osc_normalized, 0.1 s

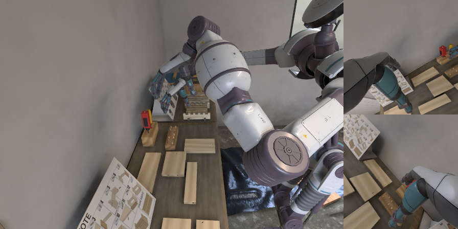R 696 -153 1102, 0 0 -100, 92 38 0, 119, tips 21 -14 152, 30 130 154, 6 130 155. L 649 189 1349, 1 0 -100, -100 0 -1, 119, tips 22 14 152, 30 -130 154, 6 -130 154. Base. Camera 535 980 1704, 15 -86 -49, -99 -12 -9

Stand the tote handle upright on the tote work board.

[0.000, 0.000, 0.000, 0.000, 0.000, 0.000, -1.00, 0.000, 0.000, 0.000, 0.000, 0.000, 0.000, 0.000, 0.000, 0.000, -0.007, 0.002, -0.060, 0.000, 0.000, 0.000, -1.00, 0.000, -0.016, 0.003, 0.000, 0.016, 0.003, 0.000, 0.016, 0.000, 0.000, 0.000, 0.000]
